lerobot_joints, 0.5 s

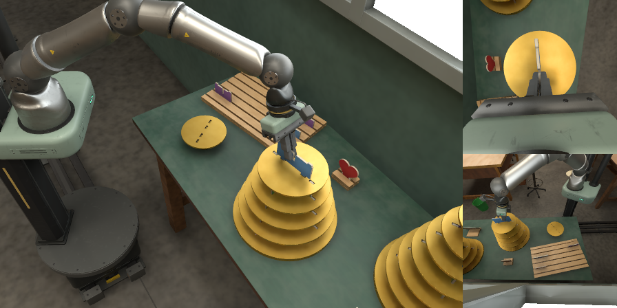R joints 8 52 -21 55 7 57 29, 733 -257 259, 21 -27 -94, -77 -64 0, 4. Torso joints 493. Base. Camera 563 -940 1054, 2 65 -76, 100 -3 0
{"j1.pos": 7.6, "j2.pos": 52.3, "j3.pos": -20.9, "j4.pos": 55.2, "j5.pos": 6.8, "j6.pos": 57.3, "j7.pos": 29.4, "grip.pos": 4, "t1.pos": 492.5, "forward.pos": 0.0, "left.pos": 0.0, "turn_left.pos": 0.0}

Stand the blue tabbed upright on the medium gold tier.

{"j1.pos": 7.5, "j2.pos": 53.0, "j3.pos": -20.8, "j4.pos": 56.1, "j5.pos": 6.9, "j6.pos": 55.9, "j7.pos": 29.5, "grip.pos": 0, "t1.pos": 492.4, "forward.pos": 0.1, "left.pos": 0.0, "turn_left.pos": 0.0}
